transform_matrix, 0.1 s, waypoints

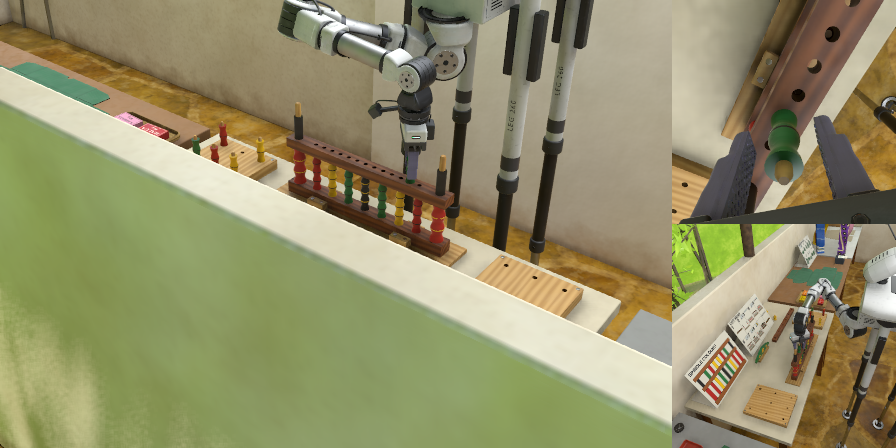R 537 121 202, 0 0 -100, -76 -65 0, 44. Base. Camera 1873 991 1139, -64 -52 -57, -63 78 0
matrix: 0.647 -0.762 0.002 0.537 -0.762 -0.647 -0.001 0.121 0.002 0.000 -1.000 0.202; gripper: 0.044
base: 0.000 0.000 0.000

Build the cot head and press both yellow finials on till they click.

matrix: 0.647 -0.762 -0.004 0.537 -0.762 -0.647 0.000 0.121 -0.002 0.003 -1.000 0.212
